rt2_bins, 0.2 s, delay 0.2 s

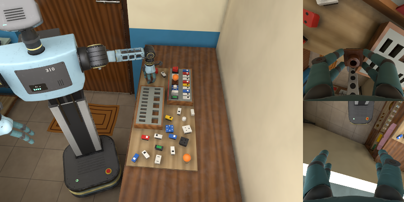R 379 -130 427, 0 0 -100, 0 100 0, 112, tips 19 -66 131, 19 66 131, -19 66 131, -19 -66 131. L -131 549 80, 0 0 -100, 100 5 0, 39, tips 19 27 130, 19 -28 131, -19 -28 131, -19 27 131. Base. Camera 926 226 1132, -62 20 -76, 30 95 0

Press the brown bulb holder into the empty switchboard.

0 128 128 128 128 128 128 0 128 128 128 128 128 128 128 128 128 128 128 128 163 128 128 125 128 45 200 128 128 128 128 128 128 128 128 128 128 128 128 128 128 128
